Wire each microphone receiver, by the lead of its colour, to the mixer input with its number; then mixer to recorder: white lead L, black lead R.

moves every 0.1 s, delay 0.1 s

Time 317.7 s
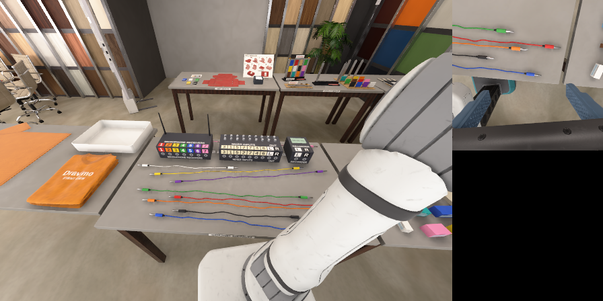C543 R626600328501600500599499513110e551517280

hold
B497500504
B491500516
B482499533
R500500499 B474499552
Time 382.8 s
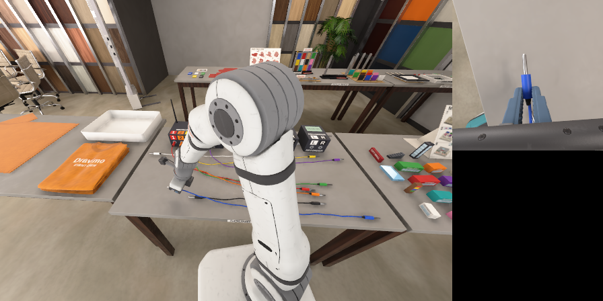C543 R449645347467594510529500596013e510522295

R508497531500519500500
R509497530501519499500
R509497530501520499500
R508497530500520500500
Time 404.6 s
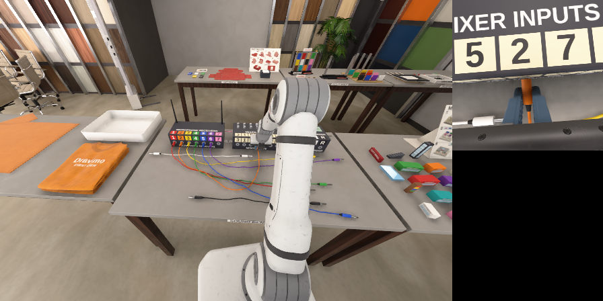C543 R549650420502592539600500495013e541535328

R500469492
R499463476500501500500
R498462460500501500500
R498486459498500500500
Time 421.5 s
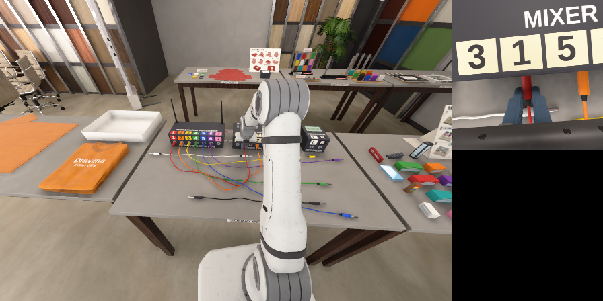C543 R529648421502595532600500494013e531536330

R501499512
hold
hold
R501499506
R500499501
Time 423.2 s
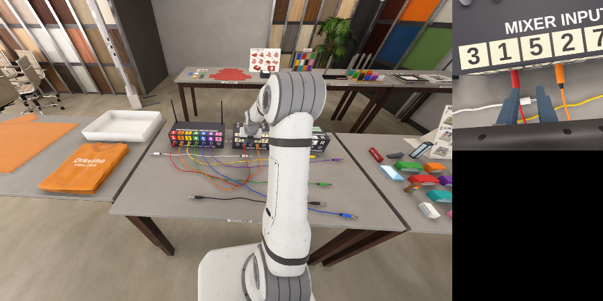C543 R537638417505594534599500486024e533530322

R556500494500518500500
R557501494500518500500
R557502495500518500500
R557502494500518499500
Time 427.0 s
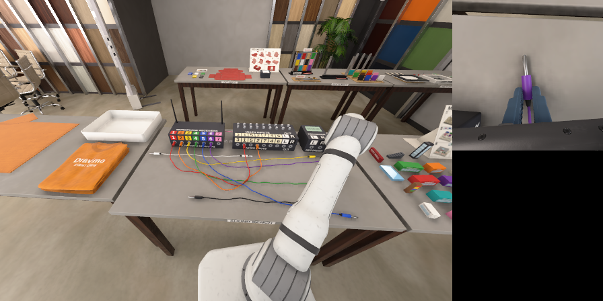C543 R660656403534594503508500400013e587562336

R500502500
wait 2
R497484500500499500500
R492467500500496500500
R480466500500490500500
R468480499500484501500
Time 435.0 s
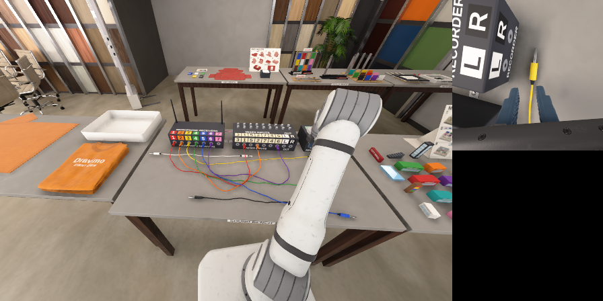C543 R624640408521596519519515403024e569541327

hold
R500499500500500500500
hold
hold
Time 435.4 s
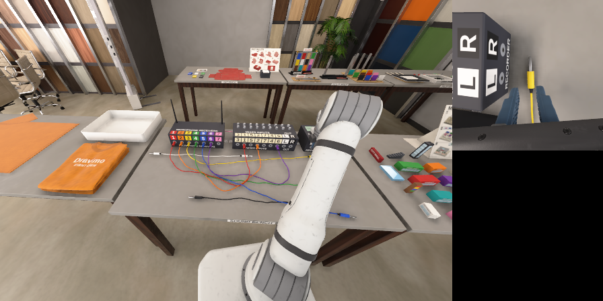C543 R627640408523596517510516402024e570542327

R501518500500503500500
R501535501500505500500
R501538502
R501528502
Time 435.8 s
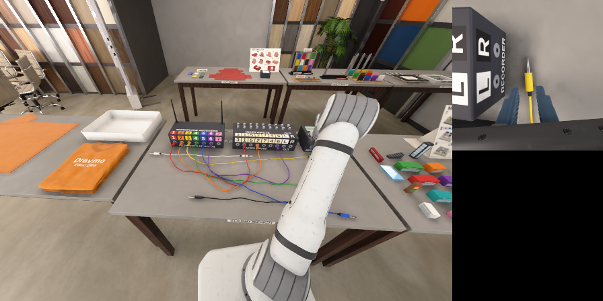C543 R627647408523596516506516401024e572545330

R500517501
R500511501
R500505501
hold
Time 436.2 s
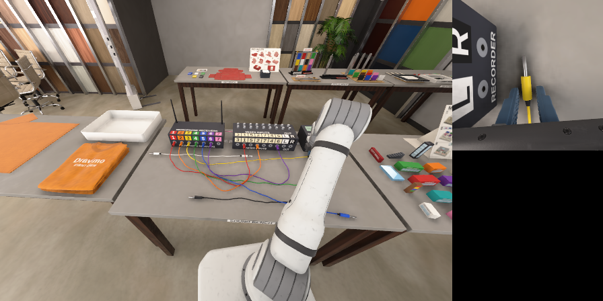C543 R627656409523596516505516401024e573549333

hold
R500502501500501500476
R500503501
hold
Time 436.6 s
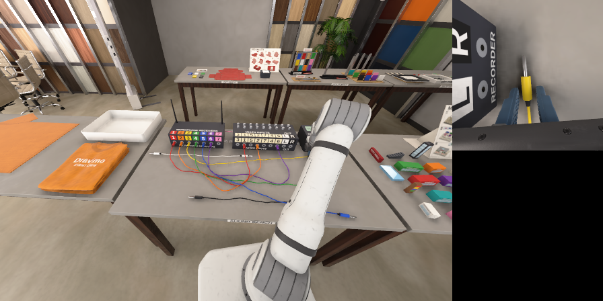C543 R627656409524596516504515401020e573549334

hold
hold
hold
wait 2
R497485498500498500500
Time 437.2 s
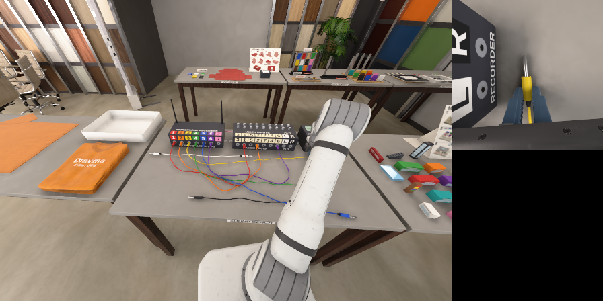C543 R627656409524596516504515401013e573549334

R492469496500496500500
R477467495500491499500
R462479496499486499500
R453490498498483499500
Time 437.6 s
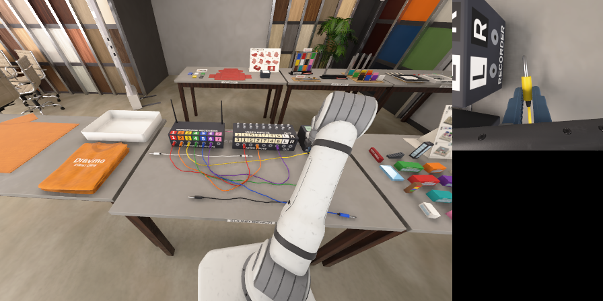C543 R621646407523596518514515402013e569543329

R452494498498482499500
R452496498498481499500
R452497498498481499500
R452497498498482499500
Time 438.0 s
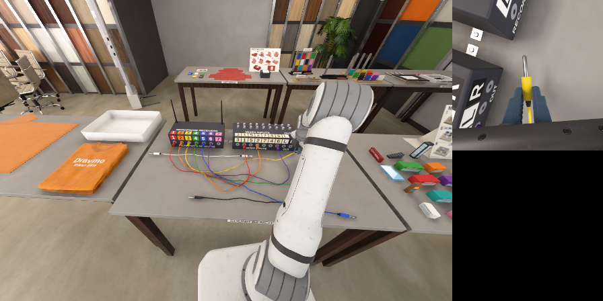C543 R600644406520596521540512409013e559536325

R452497498498482499500
R452497499499481499500
R452497499499481499500
R452497498499482499500
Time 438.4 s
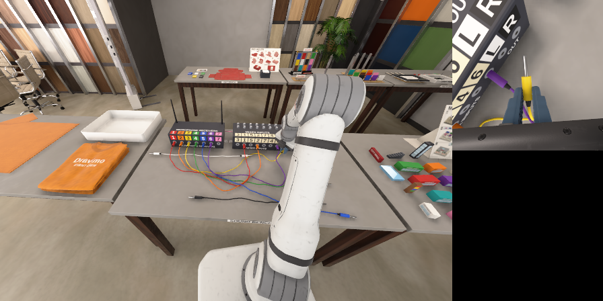C543 R580643406516596524563509423013e551532321

R451497498499482499500
R451497498499482498500
R452497498499482498500
R452497498500482499500
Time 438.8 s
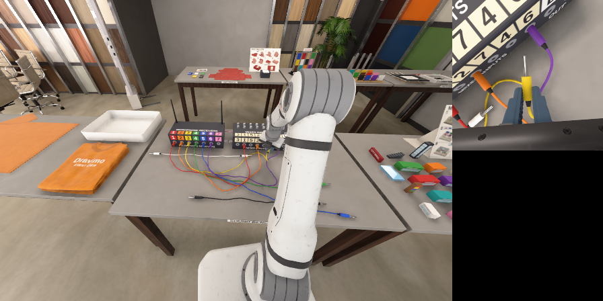C543 R559641405512596526582505442013e542528318

R452497498500481499500
R452496499500481498500
R452497499500482498500
R452498498500482499500
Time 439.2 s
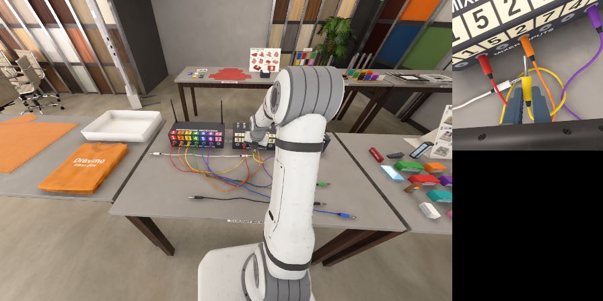C543 R539640404508595529594502467013e535527316

R453499499500482499500
R461505505500485499500
R471513511500489499500
R485520515500493500500
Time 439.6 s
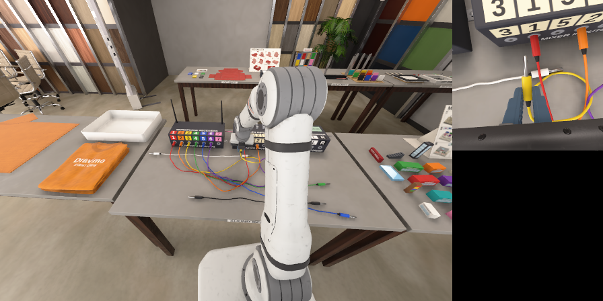C543 R521641406503595530599500490013e529527316

R495520515
R501513510
R501505504
R500500500
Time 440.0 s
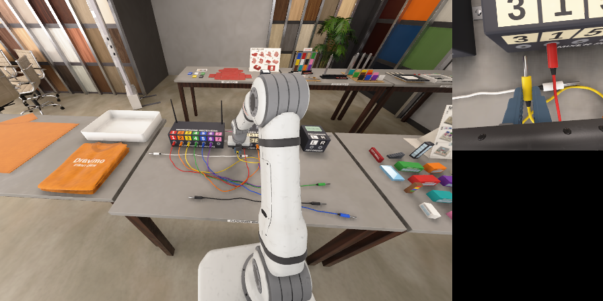C543 R519648410501595530600500494013e527532323

hold
hold
R500499502496500500500
R500499505493499500500
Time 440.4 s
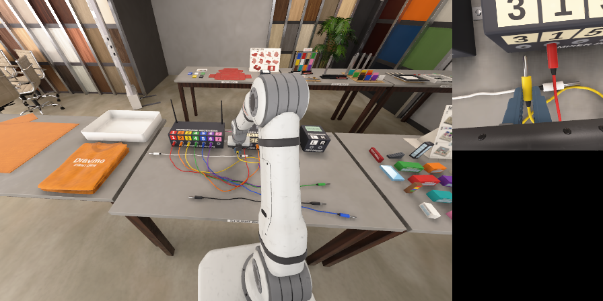C543 R519648410501595530600500494013e527532324

R500500509494499500500
R500500510
R501499511
R501499512
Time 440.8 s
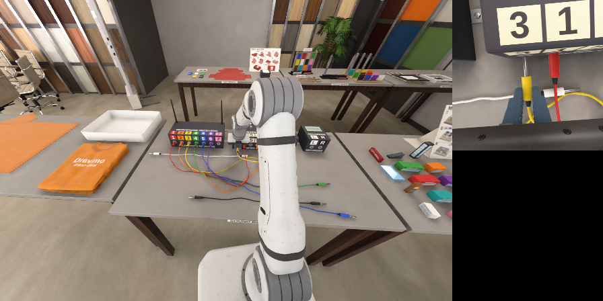C543 R519648414501597523600500495013e527534327

R501500515
R501500515
R501500517
R501500518
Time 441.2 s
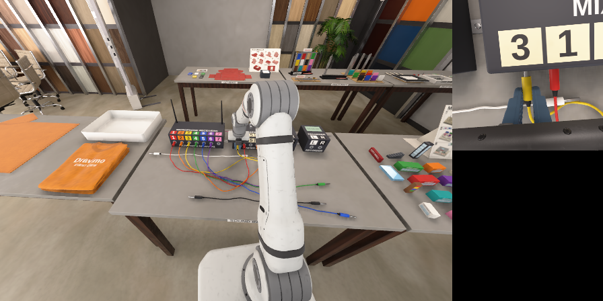C543 R519648419501598522600500495013e527537331

R501500519
R501499516
R500499512503500500500
hold
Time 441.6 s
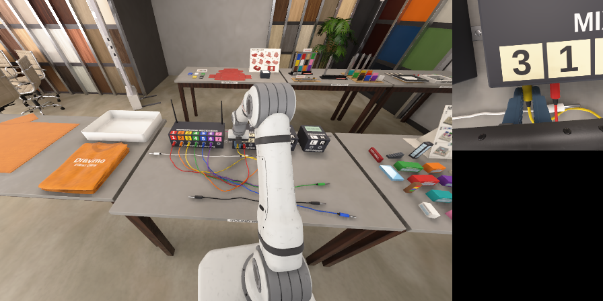C543 R519648422501598521600500495013e527539334

hold
R500499506
R500499500
R500499499
R500499499502500500511
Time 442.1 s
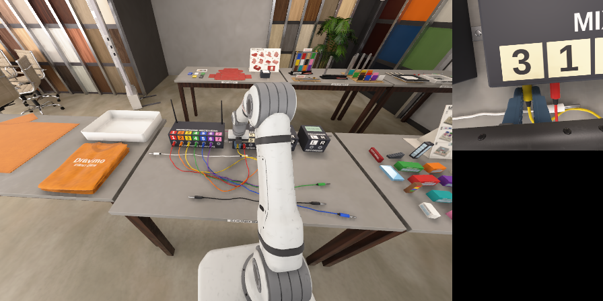C543 R519648421501597523600500495013e527538332

hold
hold
hold
hold
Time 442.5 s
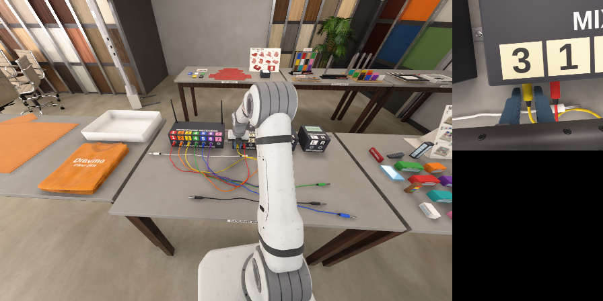C543 R519648421501597523600500495023e527538332

hold
hold
hold
R502482494500501500500
R507466487500504500500
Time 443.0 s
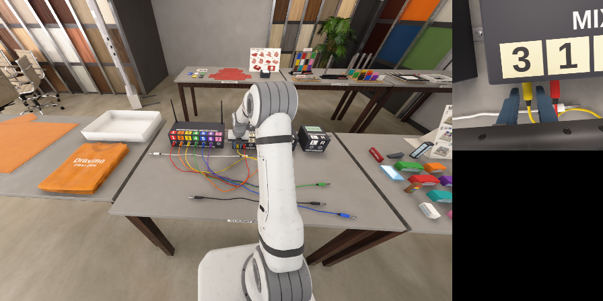C543 R519648421501597524600500495024e527538332

R522469479501510500500
R537485475501515500500
R545496474501518500500
R546499473501520499500
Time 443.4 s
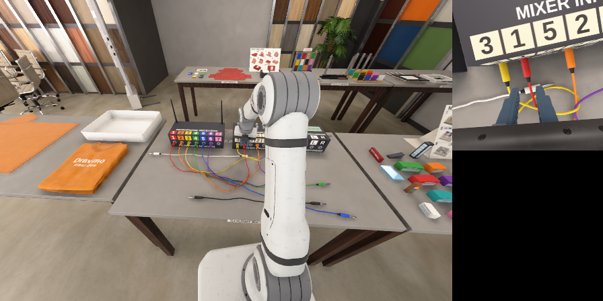C543 R533637410506597525597500475024e532529319

R546501473501520499500
R547502473501520499500
R547502473501520499500
R546501473501520499500
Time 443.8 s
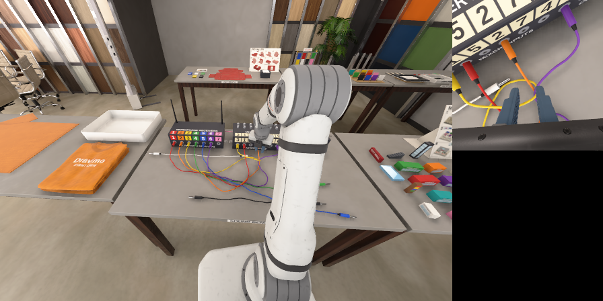C543 R550638400513596524587500451024e536526314

R546501474501519499500
R547502474501519498500
R547502473501520498500
R546502473501520498500
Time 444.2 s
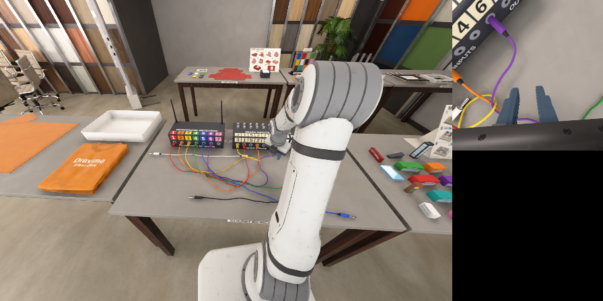C543 R570639389521596521570500428024e542523308

R546501473500519499500
R546501472500519499500
R547502472500520498500
R546502473501520498500
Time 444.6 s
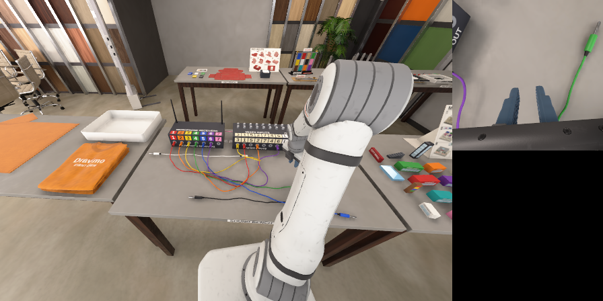C543 R589639377527595515547500412024e547523305

R546502473500520498500
R546501472500520498500
R546501472500519498500
R543501474500518498500
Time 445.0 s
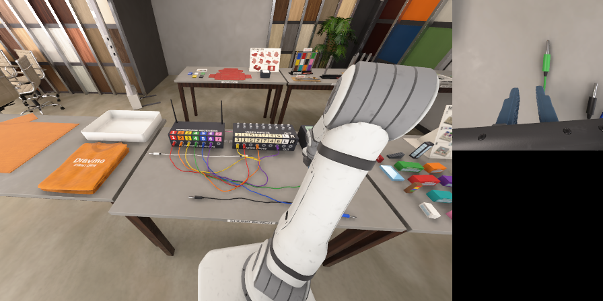C543 R609640366532594507519501402024e554523303

R527501484500512498500
hold
hold
hold
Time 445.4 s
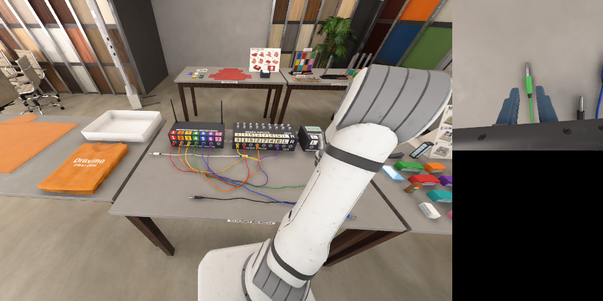C543 R618641360534594502505501400024e558524302

R500518499
R499534499500499500500
R499537499
R499528500
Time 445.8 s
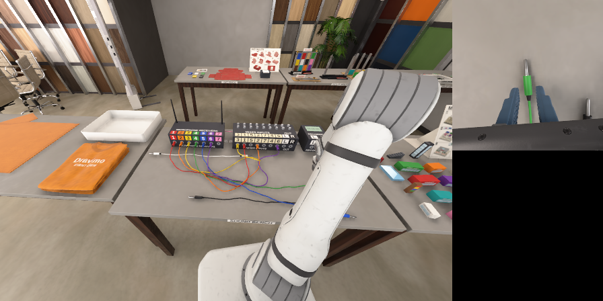C543 R618650360534594502506500400024e561526306

R499519499
R500512500
R500505500
hold
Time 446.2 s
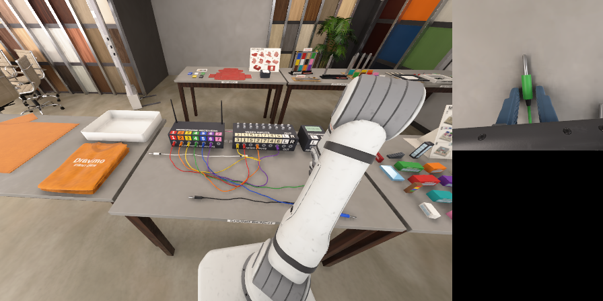C543 R618657360534594503506500400024e564530311

R500501500500500500476
hold
hold
hold
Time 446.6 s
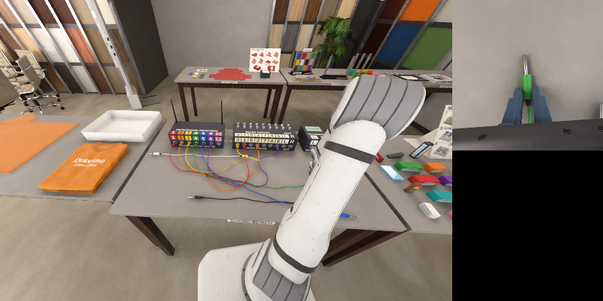C543 R618657360535594503506501400013e564530312

hold
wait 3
R499483501500499500500
R496467504500497500500
R489467509500491500500
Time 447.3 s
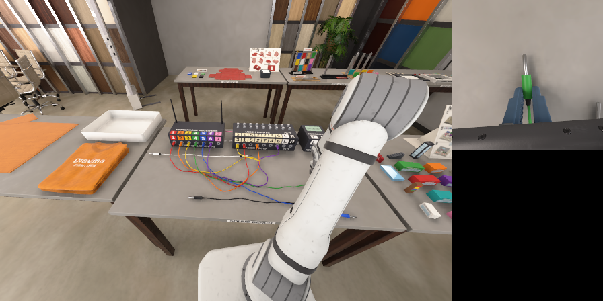C543 R617653360535594503507501400012e563529310

R483480515500485501500
R480491518499482501500
R478495518500481500500
R478496518500481500500
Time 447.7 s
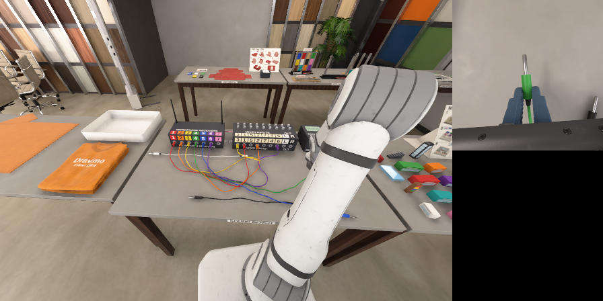C543 R610645366533594509528500404012e557525305

R479497518500482500500
R479497518500482501500
R478497518500482501500
R478497518501481500500
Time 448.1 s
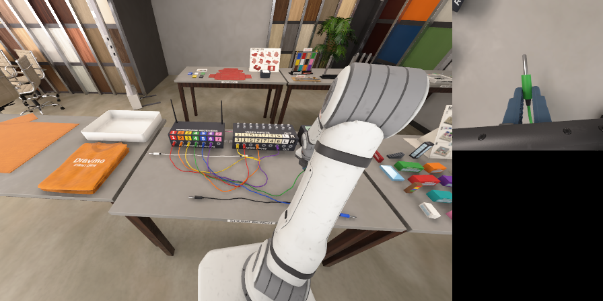C543 R601643374529594518553500415012e554524305

R478497518501481500500
R478497517500482500500
R478497517500482501500
R478497517500482501500
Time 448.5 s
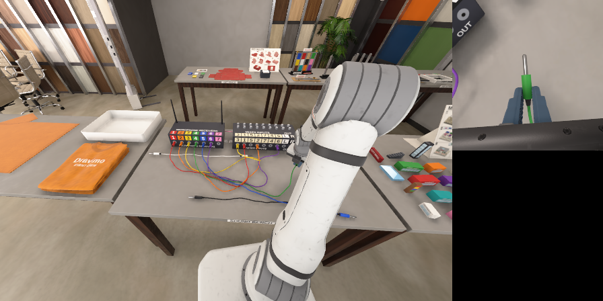C543 R592642381523594525574500433012e551523305

R478497517500482500500
R477497517500481500500
R477497518500481501500
R478497517500482501500
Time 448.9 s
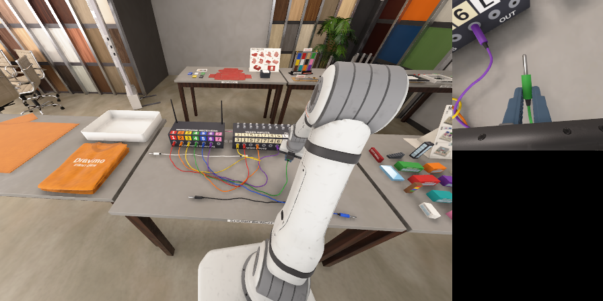C543 R582641389515594530589500455012e549524307

R478497517500482500500
R477497517500481500500
R478498517500482500500
R483505520500485501500
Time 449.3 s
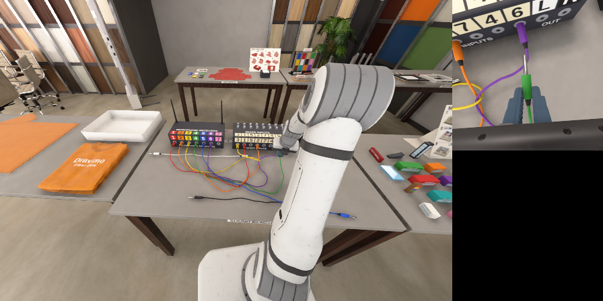C543 R573640396507594533598500480012e548525309

R488514522500489501500
R494520521500494500500
R498520517
R500513510
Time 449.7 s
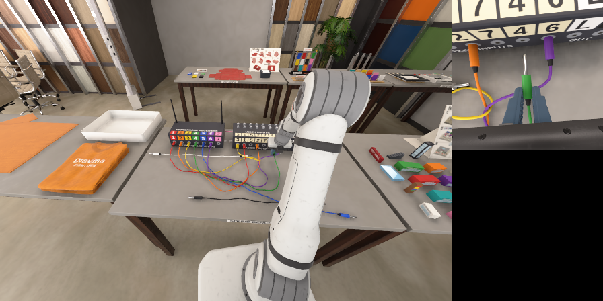C543 R568646405502594533600500494012e548529317

hold
hold
hold
hold
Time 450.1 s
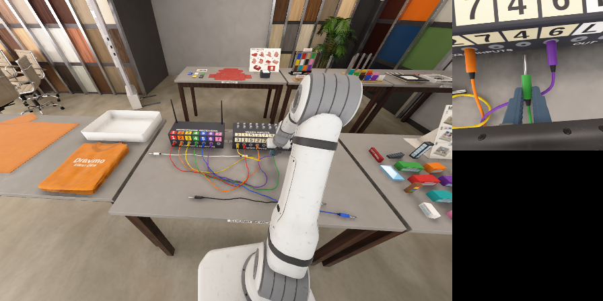C543 R569648407502594533600500494012e549531321

R500500503
R501500507500499500500
R501500510
R501500510
R500500511
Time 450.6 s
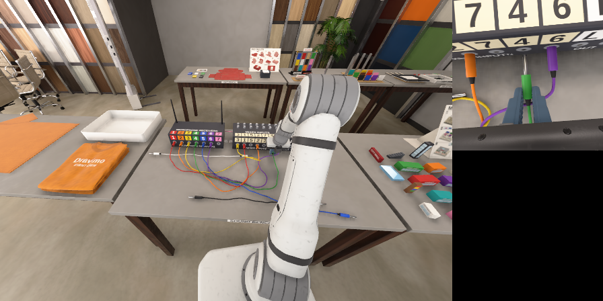C543 R569648409502594533600500495012e549532322

R500500513
R501500515
R501500515
R501500516
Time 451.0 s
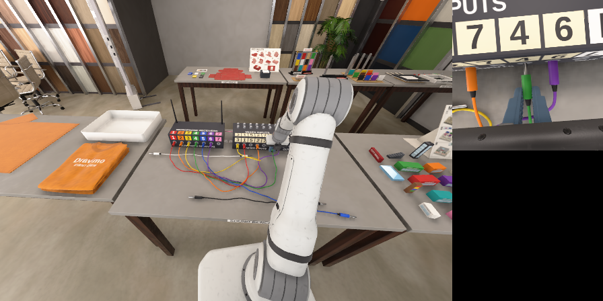C543 R569648415502594533600500495012e550535327

R501499516
R501499516
R501499513
R501499511502500500500
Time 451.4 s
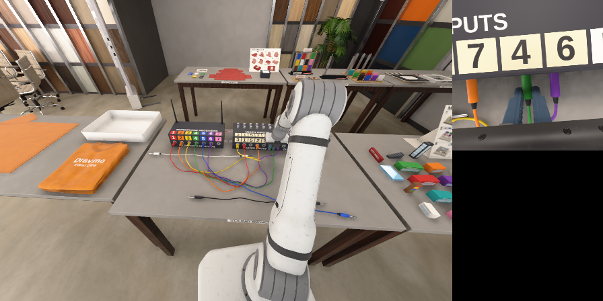C543 R569648418501595531600500495013e550537329

hold
hold
R501499506
R500499500
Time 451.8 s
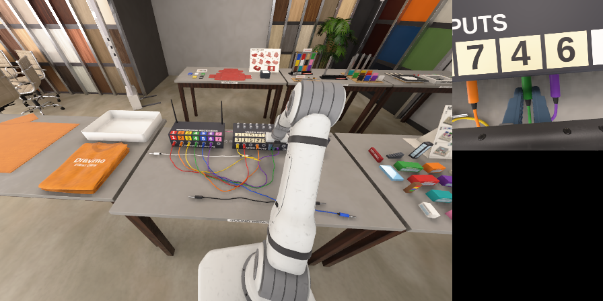C543 R569648419501595531600501495012e550537330

R500499499
R500499499502500500512
R500498499501500500500
hold
